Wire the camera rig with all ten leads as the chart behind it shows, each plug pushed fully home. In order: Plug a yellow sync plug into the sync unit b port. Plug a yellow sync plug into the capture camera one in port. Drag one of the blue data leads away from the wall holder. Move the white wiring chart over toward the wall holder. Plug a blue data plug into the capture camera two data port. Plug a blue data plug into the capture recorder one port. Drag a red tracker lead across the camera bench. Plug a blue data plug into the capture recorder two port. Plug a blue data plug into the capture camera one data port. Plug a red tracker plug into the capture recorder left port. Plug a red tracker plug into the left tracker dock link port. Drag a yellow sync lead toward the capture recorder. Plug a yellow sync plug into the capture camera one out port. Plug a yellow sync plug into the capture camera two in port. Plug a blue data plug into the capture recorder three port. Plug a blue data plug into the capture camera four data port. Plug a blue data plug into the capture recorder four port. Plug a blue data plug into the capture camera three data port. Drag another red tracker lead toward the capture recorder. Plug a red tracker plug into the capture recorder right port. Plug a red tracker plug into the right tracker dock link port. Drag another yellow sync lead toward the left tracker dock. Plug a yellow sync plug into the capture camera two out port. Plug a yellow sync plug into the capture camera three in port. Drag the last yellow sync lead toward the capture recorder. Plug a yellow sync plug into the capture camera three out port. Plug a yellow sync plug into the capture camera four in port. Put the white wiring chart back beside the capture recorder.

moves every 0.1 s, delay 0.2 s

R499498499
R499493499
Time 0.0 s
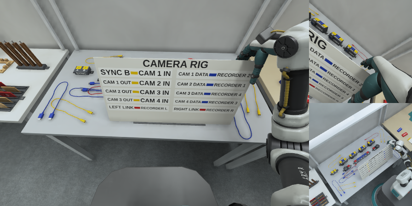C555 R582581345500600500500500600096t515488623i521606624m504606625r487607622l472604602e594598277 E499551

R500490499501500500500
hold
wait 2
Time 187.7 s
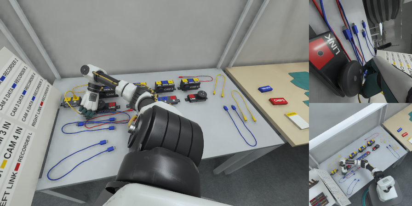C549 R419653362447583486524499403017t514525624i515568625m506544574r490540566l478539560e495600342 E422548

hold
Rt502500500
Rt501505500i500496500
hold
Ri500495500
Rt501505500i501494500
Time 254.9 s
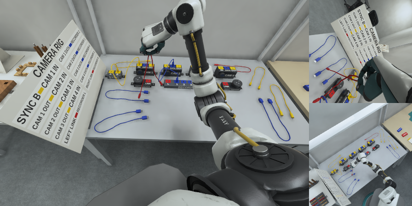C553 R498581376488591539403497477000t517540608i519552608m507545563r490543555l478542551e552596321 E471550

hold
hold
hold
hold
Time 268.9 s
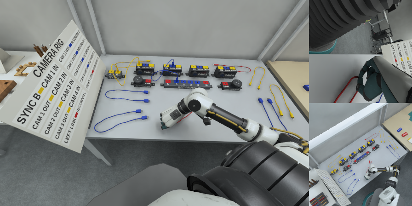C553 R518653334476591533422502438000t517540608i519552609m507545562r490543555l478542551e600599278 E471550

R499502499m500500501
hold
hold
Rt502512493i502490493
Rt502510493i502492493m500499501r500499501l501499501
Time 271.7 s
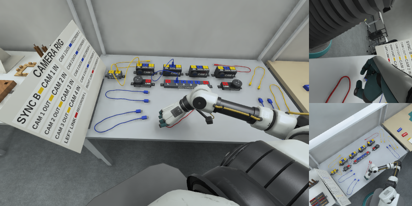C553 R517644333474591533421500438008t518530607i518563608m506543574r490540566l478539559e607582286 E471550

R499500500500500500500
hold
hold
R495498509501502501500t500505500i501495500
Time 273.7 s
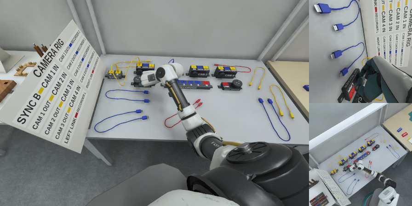C553 R492640395485577562403500476000t518538607i519556608m506543575r490540566l479539559e546619300 E471550

hold
hold
hold
R500498499
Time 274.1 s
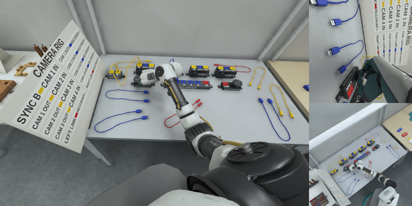C553 R492640396485577562403500477000t518538607i519556608m506543575r490540566l479539559e545619300 E471550

R501497499
hold
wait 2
R500513500
R500527501
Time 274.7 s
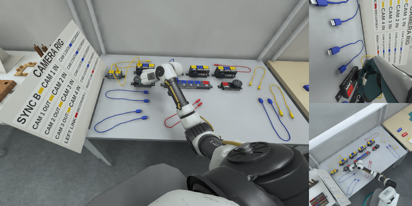C553 R493639396485577562403500477000t518538607i519556608m506543575r490540566l479539559e546619300 E471550

R500534500
R499528500
R499521498
R500514497
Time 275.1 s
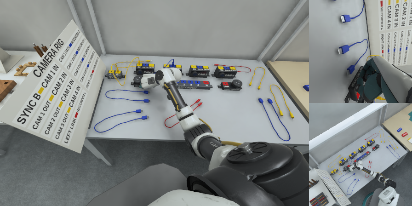C553 R493649396485577562403500477000t518538607i519556608m506543575r490540566l479539560e545619299 E471550

R500506493
R500501488
R499498484
R499498483
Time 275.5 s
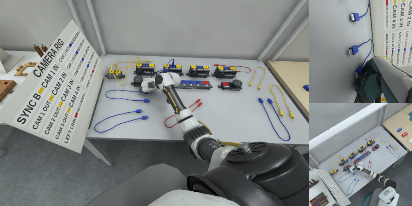C553 R493655394485577562403500477000t518538607i519556608m506543575r490540566l479539560e545621296 E471550

R499498485t500500499
R499497488
R499492494
R500485498
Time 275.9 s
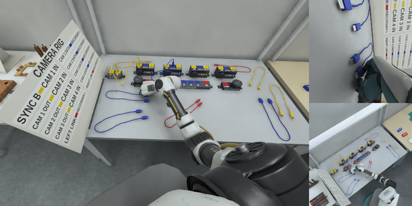C553 R492654389485577562403500477000t518538606i519556608m506543575r490540566l479539560e547623292 E471550

R501473499
R502464496
R503461492
R504465490
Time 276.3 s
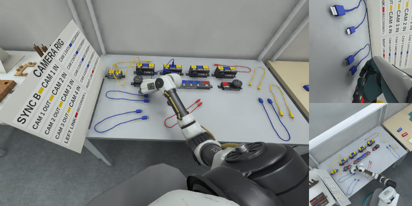C553 R493646388485577562403500477000t518538606i519556608m506543575r490540566l479539560e548623293 E471550

R503478493
R502490497
hold
R499498499
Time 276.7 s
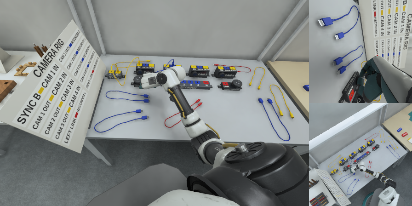C553 R494637386485577562403500477000t518538606i519556608m506543575r490540566l479539560e551622294 E471550

hold
R503498499499503499500t499488500i498513500
R509498500496508498500t499487501
R517497501493515496500i499510500
R523497502490520494500t500496500
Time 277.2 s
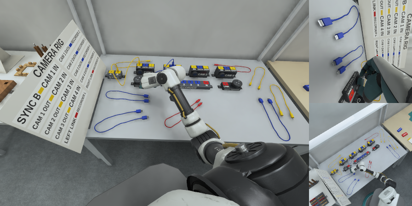C553 R495637386487577562402500479007t517532606i518563608m506543575r490540566l479539560e551622293 E471550

R528496502488524492500
R529497503487525492500
R526497503488523493500
R521497502491518495500
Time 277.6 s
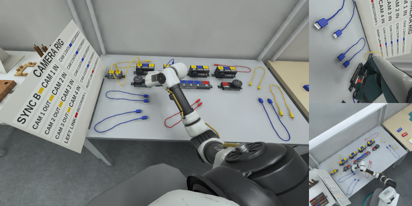C553 R505637387509586551400507505016t517525606i517569608m506543575r490540566l479539560e550621295 E471550

R514498501494512496500
hold
R501498499
hold
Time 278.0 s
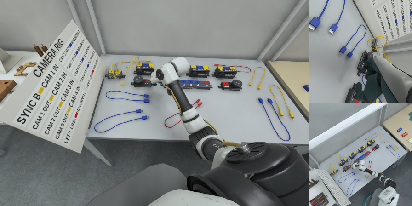C553 R513637387524590537404515526017t517525606i517569608m506543575r490540566l479539560e549620297 E471550

hold
B500501504
B500502516
B500504532
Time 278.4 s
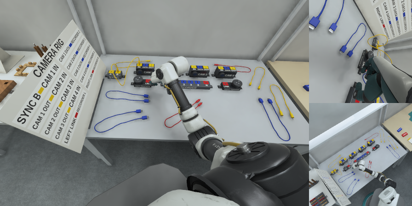C553 R513637387524590537405515526017t517525606i517569608m506543575r490540566l479539560e549620297 E471550

B500506549
B501508561
B501509568
R499498499 B500510572
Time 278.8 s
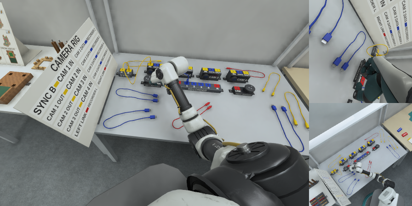C553 R513637387524590537405515526017t517525606i517569608m506543575r490540566l479539560e548620297 E471550

B500510568
B500508561
B500506548
B500504533
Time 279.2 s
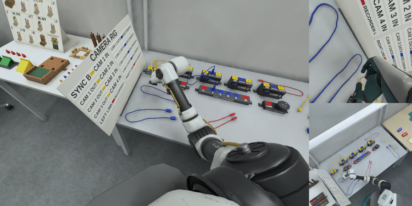C553 R513637387524590537405515526017t517525606i517569608m506543575r490540566l479539560e549620297 E471550

B500502515
hold
hold
hold
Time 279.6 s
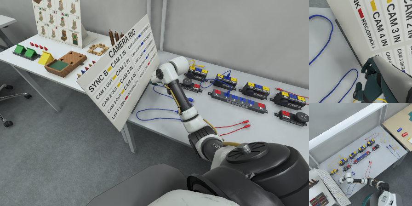C553 R513637387524590537405515526017t517525606i517569608m506543575r490540566l479539560e549620297 E471550

hold
hold
R506494497
R514490495
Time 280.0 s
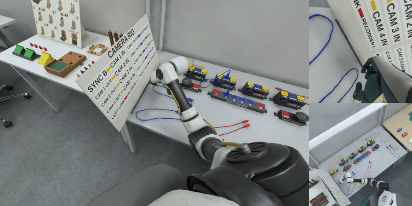C553 R513637387524590537405515526017t517525606i517569608m506543575r490540566l479539560e549620297 E471550

R524484492
R528482491
R525483491
R518487493
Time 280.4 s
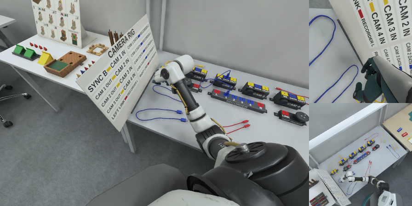C553 R521633385524590537405515526017t517525606i517569608m506543575r490540566l479539560e561617297 E471550

R509492496
hold
R500498499
hold
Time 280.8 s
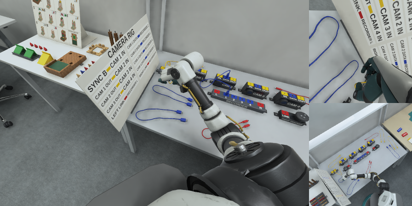C553 R525630383524590537405515526017t517525606i517569608m506543575r490540566l479539560e569614297 E471550

hold
Rt500499501i499501502
Rt501494509i498508510
Rt500481517i497522517
Rt500471515i499528513
R499498499t501472507i501522505
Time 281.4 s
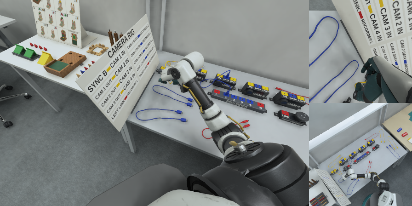C553 R526630383524590537405515526024t518521612i515576616m506543575r490540566l479539560e569613297 E471550

Rt498482500i501513498
hold
hold
Ri500504499
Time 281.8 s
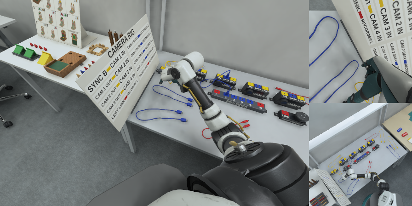C553 R526630383524590537405515526069t517489624i515602625m506543575r490540566l479539560e569614297 E471550

hold
hold
hold
R502495498501506499500t499516501i500489501
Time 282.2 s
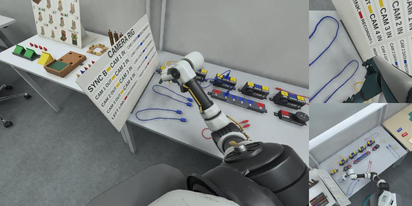C553 R526630383524590537405515526072t516488623i515605624m506543575r490540566l479539560e569614297 E471550

R506492497502513499500
R511489496503521498500t500513501i500485501
R515489495504527498500t500512500i500486500
R520492494505532497500t500513500i500487500
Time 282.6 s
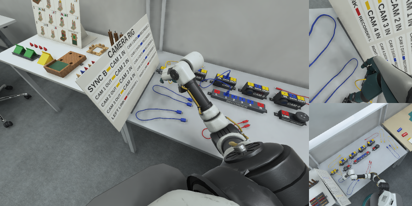C553 R528628383530589535410515540050t515503624i515593625m506543575r490540566l479539560e568615296 E471550

R523496493505536497500t500512500i500488500
R526498492505537497500t500510500i500488500
R527498492505537497500t500509500i500490500
R528498493505537496500t500507500i500495500
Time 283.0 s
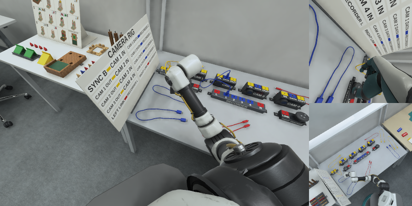C553 R537626380546586523436514576027t515518625i515575625m506543575r490540566l479539560e562620292 E471550

R527499494505537496500t500503500i500497500
R525502495505537496500t500503499i500496499m500500499
R523506495505537496500t501512497i501486497m500500497r500500498l500500498
R517513496505537497500t500501500i500500501m500501500r499500500l501500500
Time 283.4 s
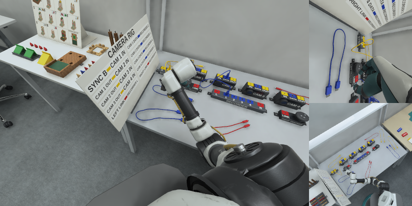C553 R548626377556583503480510597017t515524625i515569625m506543574r490540566l479539560e554623291 E471550

R512518498505536497500t500497501i500504501m500500501r500500501l500500501
R508522499504533497500r500500501l500500501
R506521500504530497500
R504518500503524497500
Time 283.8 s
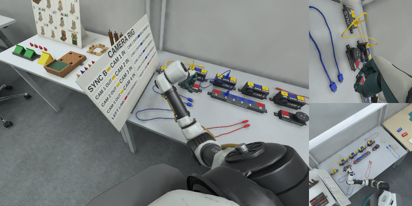C553 R554633375555582481527504596015t515526624i516568625m506543574r490540566l479539560e545623293 E471550

R503513499503518498500
R501506499502510499500
hold
hold
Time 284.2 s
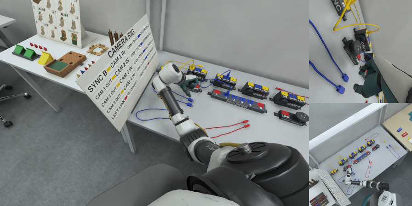C553 R555639375550581470551500586016t515525625i516569625m506543574r490540566l479539560e541622296 E471550

hold
R499504499497500495500t500505499i500497499
R499510499494500490500t501515496i501488497m500500498r500500498l500500498
R498514500492501487500t500506499i500496500m500501500r500500499l501500500
R498513500492501487500t501513496i501489497m500500498r500500498l500500498
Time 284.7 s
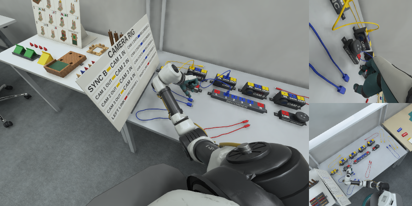C553 R555639375551580469552500585015t515526624i516568625m506543574r490540566l479539560e540622296 E471550

R498513500492501487500t500492502i499505502m500500501r500500501l500500501
R499514499493500487500
R500515499495500491500
R500516498
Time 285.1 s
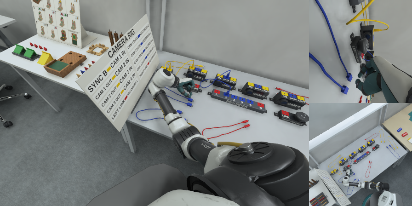C553 R555645375565564459553500585004t516534623i516561624m507543573r490540565l479539559e532620298 E471550

R500513499
R499510499
hold
hold
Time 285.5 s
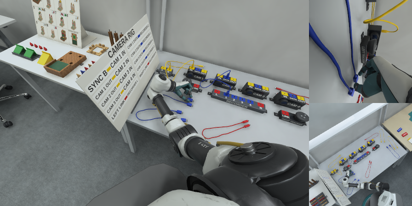C553 R555651375569559457553500585013t515527624i515566626m506544574r490540566l478539559e531620299 E471550

R500499499
Ri500501500
hold
Rt500505500i500495500
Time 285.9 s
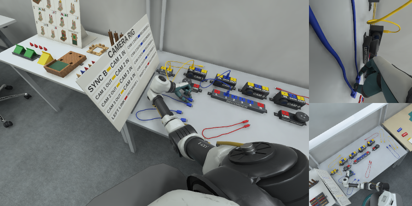C553 R555652375568559457553500585013t515527624i515566626m507544574r490540566l478539559e531620299 E471550

hold
Ri501494500
Rt500504500i501493499
Rt500504500i501492499
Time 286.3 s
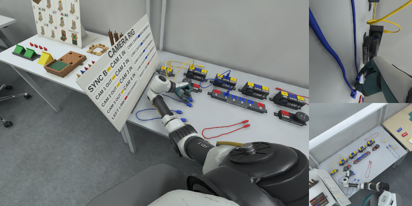C553 R555652375568559457553500585007t515531624i515563626m507544574r490540566l478539559e531620299 E471550

Rt500501500i500496499
Rt501507498i502491497m500500499r500500499l500500499
Rt502514495i503485494m500500497r500500497l501500497
Rt502517494i503482493
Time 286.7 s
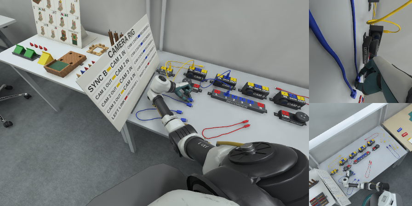C553 R555652375569559457553500585006t515532625i515561626m507544574r490540566l478539559e531620299 E471550

Rm500500497r500500497l501501497
Ri503482494m500500497r500500497
Rm500500497r500500497l500500498
Rm500500497r500500497l500500498
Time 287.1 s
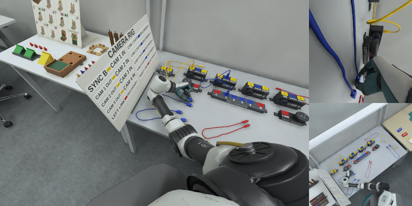C553 R555652375569559457553500585004t515533624i516560626m507544570r490540562l479540556e531620299 E471550

hold
Rt502516494m500500497r500501497l500501498
hold
R500498498m500500497l500501498
R500496498r499501499
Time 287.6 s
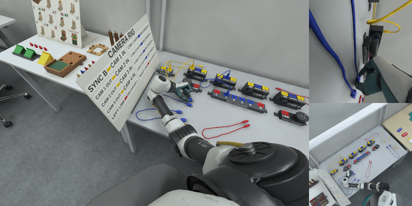C553 R555652375569559457553500585004t515533624i516560626m507544566r490541558l479541553e531620299 E471550

R500493498
R500489499t501511497i502487496m500501498r500501499l500501499
R500486499t501507498i501492497r500501499
R499483499m500501500
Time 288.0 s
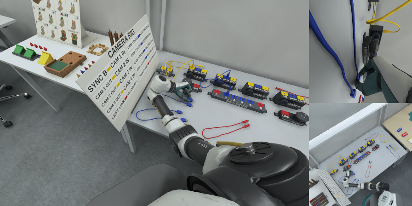C553 R555651375568559457553500585004t515533624i516559626m507544564r490542557l478541551e531620298 E471550

R499485499l500500501
Ri501492498
hold
hold
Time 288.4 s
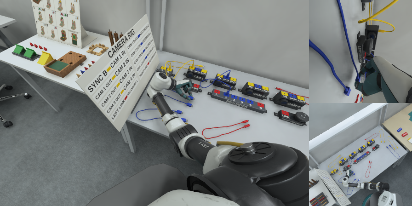C553 R555646375568559457553500585005t515532624i516560626m507545563r490542556l478542551e531620299 E471550

hold
R503489505503500505500t501512497i502487496
R507480512507499512500t501513496i502486495
R513475522511499519500t502514496i503485495r500501500l501500500
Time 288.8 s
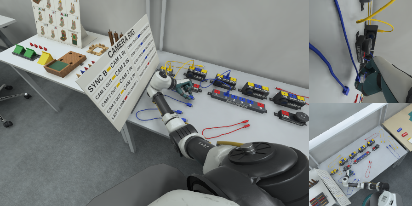C553 R555646375568559457553500585005t515532624i515560626m507545563r490542556l478542552e532620299 E471550

R516478528513498524500t501513496i502487495
R519478534515498528500
R520478537517498531500t502515496i502486495m500500499l500500499
R520479537517498532500t502517495i503483494
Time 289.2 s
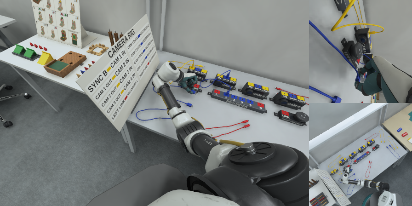C553 R560639385551580468551501586005t515533624i516559626m507545563r490543556l478542551e543616304 E471550

R521480538518497533500t503520493i504480492
R521481538518497533500t503522492i504477491
R521481537518497533500t503525490i503475489
R521482537517498534500t504527489i503472487
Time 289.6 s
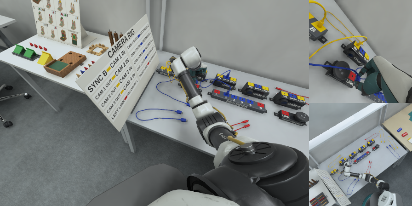C553 R566633400514599490548502588004t515533624i518559626m507545562r490543556l478542551e565607307 E471550

R521483537517498533500
R520486535517498531500i503473487
R518490531516498528500t506528488
R515497524513499522500
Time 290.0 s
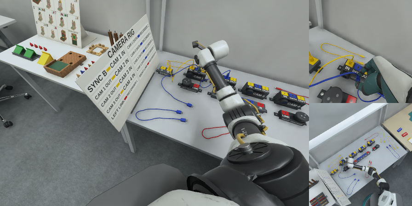C553 R572627416471595512544502590004t514533624i516559626m507545562r490543556l478542551e581596308 E471550

R512503518509500516500
R507506509505501509500
hold
R499499498501500500500
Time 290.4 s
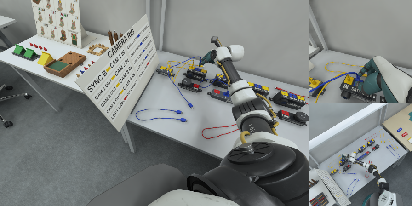C553 R577626426447581525542500591004t514534624i516559626m507545562r490543556l478542551e581592310 E471550

R499498498t505520493i503480492
Rt504512496i501488495r500500499
Ri501488496
hold
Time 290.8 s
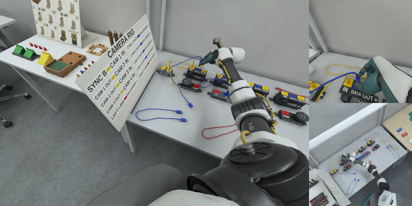C553 R577626426446580526542499591004t515533624i516559626m507545562r490543556l478542551e581592310 E471550

Ri502487496
hold
R498498497
hold
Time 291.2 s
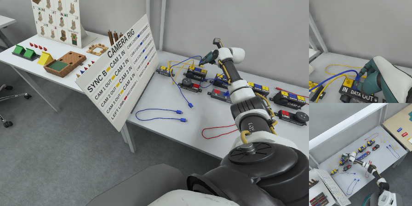C553 R577626426446580526542499591004t517533624i515560626m507545562r490543555l478542550e581592310 E471550

hold
hold
Rt500512496i502486495
R500498498
